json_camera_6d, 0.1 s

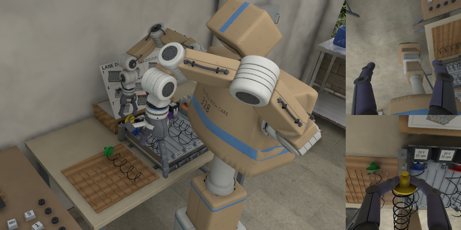R -229 14 1644, -9 83 54, 73 -32 61, 16, tips 0 -14 145, 0 19 145. L -55 119 921, -9 83 55, -47 -52 71, 126, tips 0 75 146, 0 -74 147. Base. Camera 1105, 9 -83 -55
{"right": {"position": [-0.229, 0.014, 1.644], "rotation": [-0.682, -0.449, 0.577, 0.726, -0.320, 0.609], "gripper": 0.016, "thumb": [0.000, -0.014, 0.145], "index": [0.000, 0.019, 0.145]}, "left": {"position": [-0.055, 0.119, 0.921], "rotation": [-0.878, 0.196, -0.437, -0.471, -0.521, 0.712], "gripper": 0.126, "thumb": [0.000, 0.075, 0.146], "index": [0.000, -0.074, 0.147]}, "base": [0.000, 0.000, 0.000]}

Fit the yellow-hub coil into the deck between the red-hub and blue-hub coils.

{"right": {"position": [-0.189, -0.007, 1.686], "rotation": [-0.684, -0.430, 0.589, 0.726, -0.324, 0.607], "gripper": 0.001, "thumb": [0.000, 0.019, 0.123], "index": [0.000, -0.029, 0.112]}, "left": {"position": [-0.055, 0.119, 0.921], "rotation": [-0.878, 0.195, -0.437, -0.471, -0.521, 0.712], "gripper": 0.126, "thumb": [0.000, 0.075, 0.146], "index": [0.000, -0.074, 0.147]}, "base": [0.000, 0.000, 0.000]}
